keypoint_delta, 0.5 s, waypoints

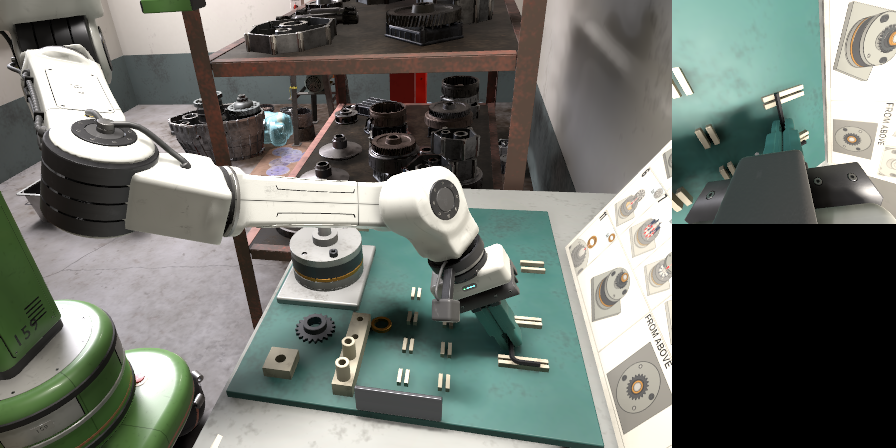R 187 477 478, 49 86 -12, 84 -50 -20, 6. Base. Camera 507, -4 52 85, 100 8 0

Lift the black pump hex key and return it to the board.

R501462502499500500490506502 B500500500
